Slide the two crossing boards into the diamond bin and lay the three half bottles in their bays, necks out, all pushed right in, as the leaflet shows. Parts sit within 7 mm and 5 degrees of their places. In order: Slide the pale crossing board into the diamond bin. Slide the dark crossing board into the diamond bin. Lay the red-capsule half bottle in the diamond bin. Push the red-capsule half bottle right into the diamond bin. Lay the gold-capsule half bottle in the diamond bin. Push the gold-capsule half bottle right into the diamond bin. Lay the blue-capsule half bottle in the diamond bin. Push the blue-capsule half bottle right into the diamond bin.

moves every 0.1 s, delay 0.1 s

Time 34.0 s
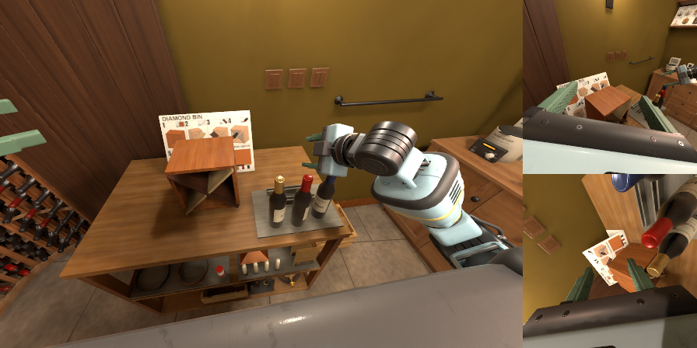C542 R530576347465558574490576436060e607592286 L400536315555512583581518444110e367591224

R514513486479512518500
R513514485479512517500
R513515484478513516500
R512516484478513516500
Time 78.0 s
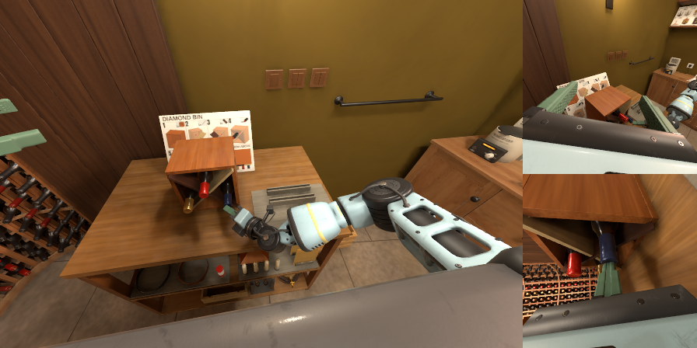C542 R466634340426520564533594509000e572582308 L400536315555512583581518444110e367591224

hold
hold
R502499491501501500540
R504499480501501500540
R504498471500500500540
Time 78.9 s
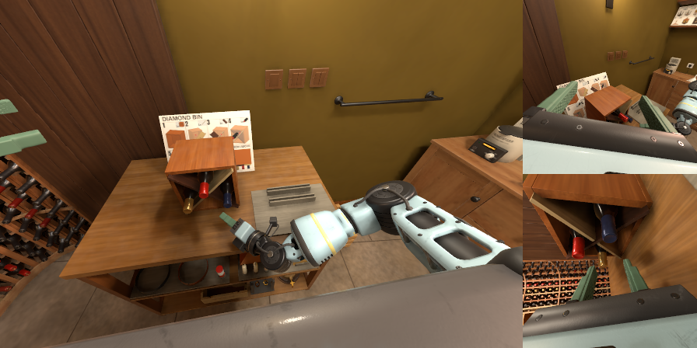C542 R468632326426520565533594509055e575583306 L400536315555512583581517444110e367591224

R503494478e502503498
R502497487e501502499
R501498495
R500500499
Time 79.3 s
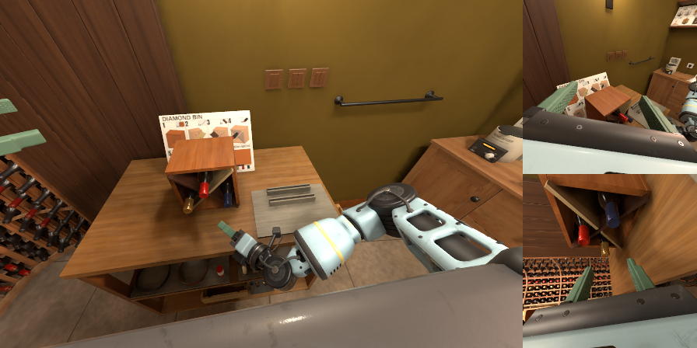C542 R470629316426520565533594509060e576584306 L400536315555512583581518444110e367591224

hold
hold
hold
hold
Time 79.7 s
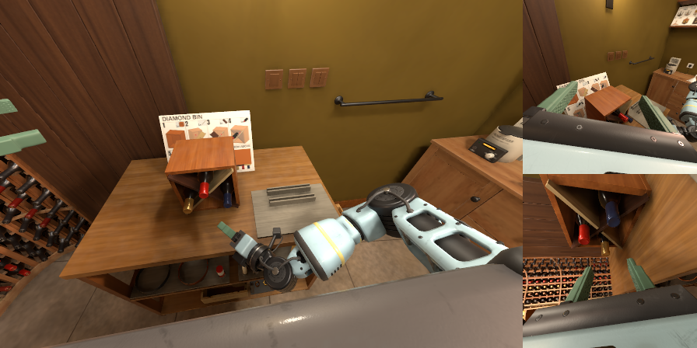C542 R470629316426520565533594510060e576584305 L400536315555512583581518444110e367591224

hold
hold
hold
hold
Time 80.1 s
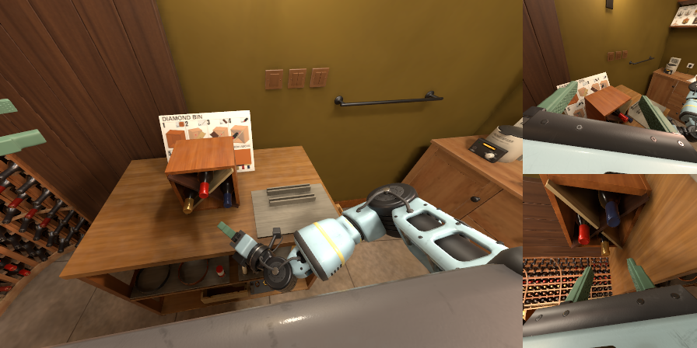C542 R470629316426520565533594510060e576584305 L400536315555512583581518444110e367591224

done
